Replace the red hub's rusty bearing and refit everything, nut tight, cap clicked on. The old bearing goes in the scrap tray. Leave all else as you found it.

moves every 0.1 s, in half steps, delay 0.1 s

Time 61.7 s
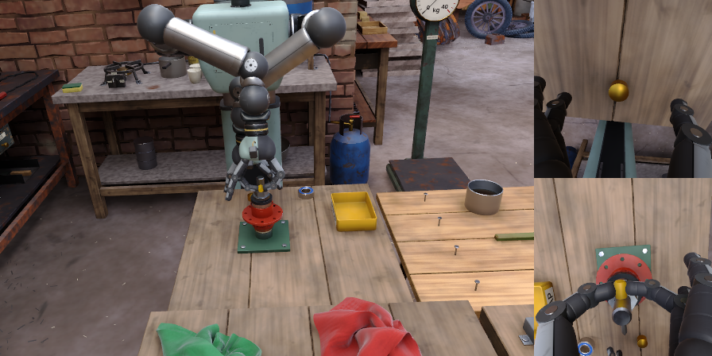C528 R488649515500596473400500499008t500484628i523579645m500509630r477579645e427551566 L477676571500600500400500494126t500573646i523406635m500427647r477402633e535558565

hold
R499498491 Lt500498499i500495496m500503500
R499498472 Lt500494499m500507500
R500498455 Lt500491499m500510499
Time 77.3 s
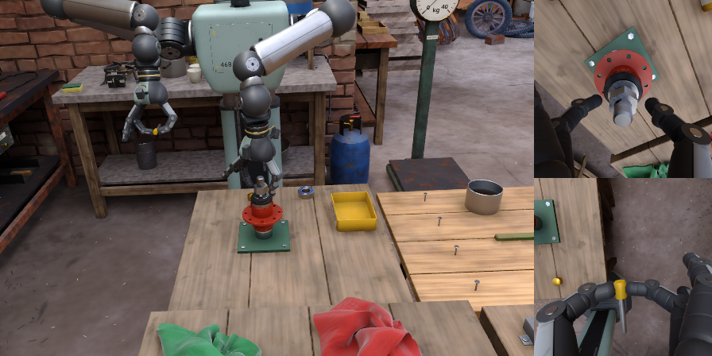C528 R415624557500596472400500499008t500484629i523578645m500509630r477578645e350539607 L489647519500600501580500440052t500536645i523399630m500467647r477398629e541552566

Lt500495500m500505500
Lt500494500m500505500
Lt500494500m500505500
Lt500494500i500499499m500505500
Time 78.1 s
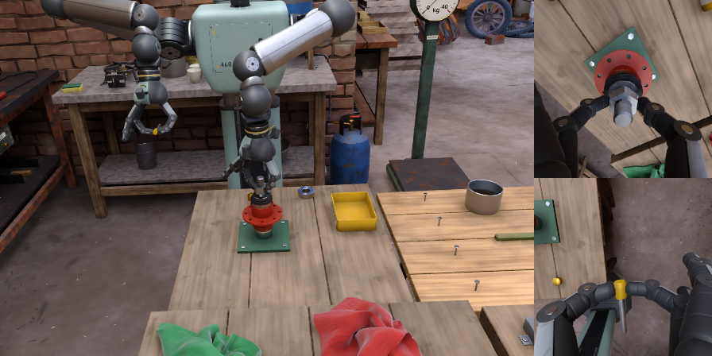C528 R415624557500596472400500499008t500484629i523578645m500509630r477578645e350539607 L489647519500600501580500440030t500525646i523399631m500477647r477398629e541552566

Lt500490497i500500499m500515495r500503502
Lt500482493i500502502m500528488r500506505
Lt500477490i500505504m500536483r500506505
Li500506505m500534483r500506505
Lt500477490i500506505m500534483r500506505
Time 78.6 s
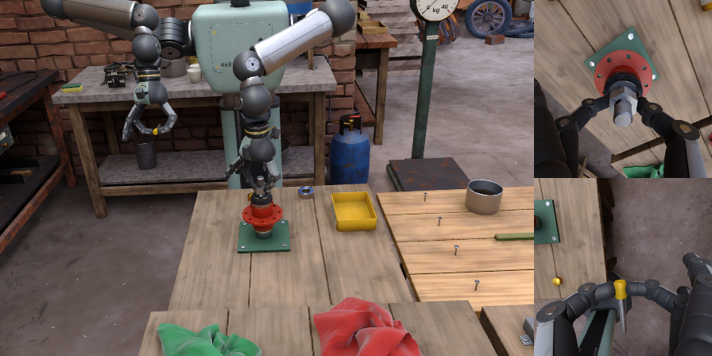C528 R415624557500596472400500499008t500484629i523578645m500509630r477578645e350539607 L489647519500600501580500440026t500523645i523403634m500479646r477402633e541552566

L502496503500492500500i500506504r500507505
L502496503499454498500r500507504e497502499
L502494503499414498500r500506504e497504499
L502494503498396501500i500499499r500507504e497498499
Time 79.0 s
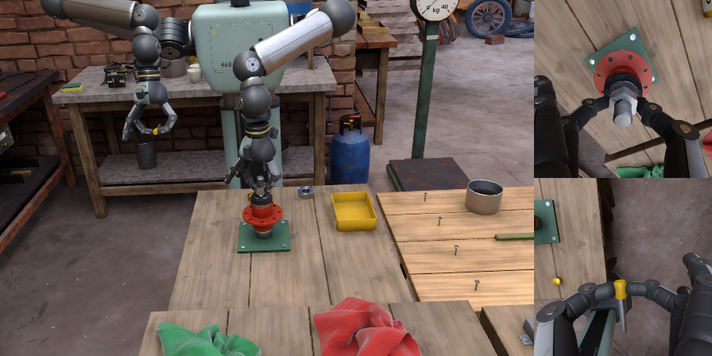C528 R415624557500596472400500499008t500484629i523578645m500509630r477578645e350539607 L489647519500600501588500452026t500522645i523412641m500479646r477410639e541552566

L501496502498392501500r500507504e497500499
L501494502500390500500e494502499
L502496503500398500500e494502499
L502496503500436500500r500503501
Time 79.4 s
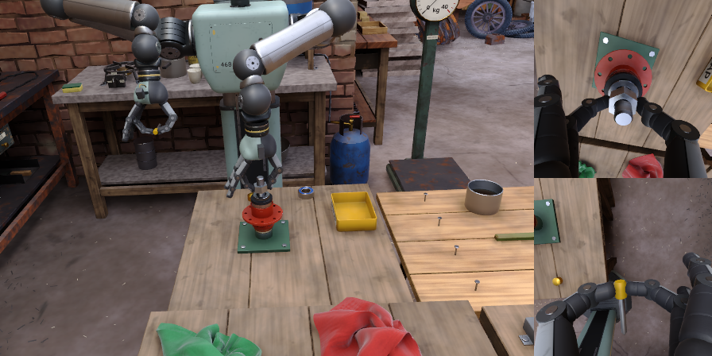C528 R415624557500596472400500499008t500484629i523578645m500509630r477578645e350539607 L489646519500600500596500529026t500522645i523416643m500479646r477417643e542552567

hold
Lr500503501
hold
L501496502
L501482502
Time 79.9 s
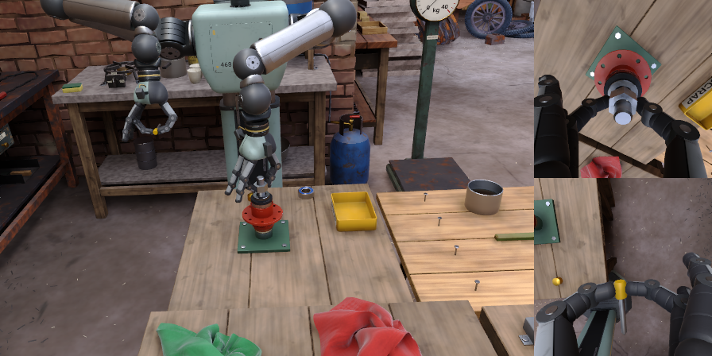C528 R415624557500596472400500499008t500484629i523578645m500509630r477578645e350539607 L489646519500600500584500555026t500522645i523416643m500479646r477421645e542552567

L501464502
L502444503e490456514
L500430504e487444520
L496434512500504500500e489454519
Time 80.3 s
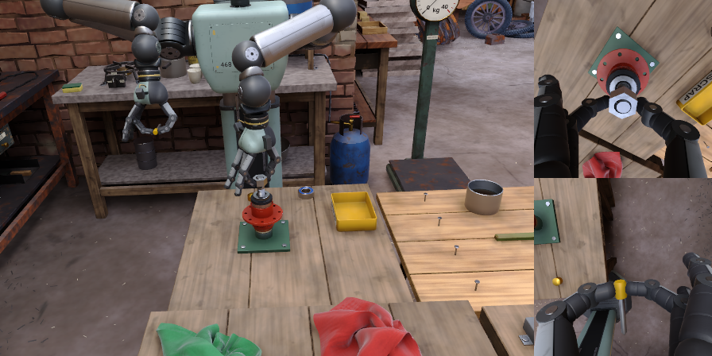C528 R415624557500596472400500499008t500484629i523578645m500509630r477578645e350539607 L489640519500600500584500555026t500522645i523416643m500479646r477421645e542547568

L492456524500506500500
L483482537500508500500
L476510548500512500500
L469542560500516500500
